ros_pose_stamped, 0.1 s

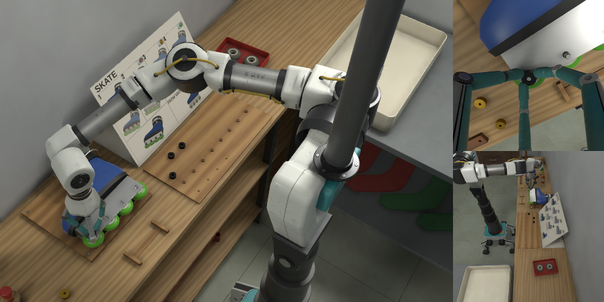R 500 213 92, 0 0 -100, -89 -46 0, 16, tips 0 -14 199, 13 7 199, -14 0 199. Base. Camera -178 689 1487, 30 -52 -80, -84 -55 4
pose: {position: {x: 0.4997, y: 0.2126, z: 0.0917}, orientation: {x: -0.855, y: 0.519, z: -0.001, w: 0.000}}
gripper: {position: 0.0158}
thumb: {thumb_x: 0.0000, thumb_y: -0.0138, thumb_z: 0.1988}
index: {index_x: 0.0128, index_y: 0.0072, index_z: 0.1992}
middle: {middle_x: -0.0144, middle_y: -0.0003, middle_z: 0.1988}
base: {forward: 0.0000, left: 0.0000, turn_left: 0.000}

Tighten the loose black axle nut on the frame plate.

pose: {position: {x: 0.4990, y: 0.2124, z: 0.0918}, orientation: {x: -0.857, y: 0.515, z: -0.001, w: 0.000}}
gripper: {position: 0.0009}
thumb: {thumb_x: 0.0000, thumb_y: -0.0043, thumb_z: 0.1956}
index: {index_x: -0.0031, index_y: 0.0024, index_z: 0.1937}
middle: {middle_x: -0.0020, middle_y: -0.0014, middle_z: 0.1953}
base: {forward: 0.0000, left: -0.0001, turn_left: 0.000}
